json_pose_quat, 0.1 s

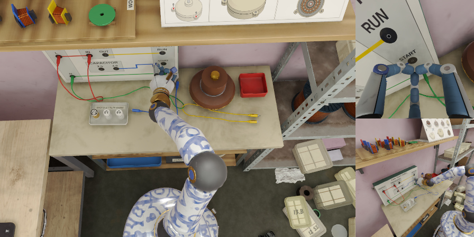R 658 -33 131, 90 -13 -41, -43 -44 -79, 5, tips 0 -10 133, 9 5 132, -9 5 132. Base. Camera 55 -16 1129, 36 -4 -93, -13 -99 -1
{"arm": {"position": [0.658, -0.033, 0.131], "rotation": [0.236, -0.697, 0.471, -0.487], "gripper": 0.005, "thumb": [0.000, -0.010, 0.133], "index": [0.009, 0.005, 0.132], "middle": [-0.009, 0.005, 0.132]}, "base": [0.000, 0.000, 0.000]}

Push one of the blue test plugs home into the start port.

{"arm": {"position": [0.665, -0.034, 0.130]}}
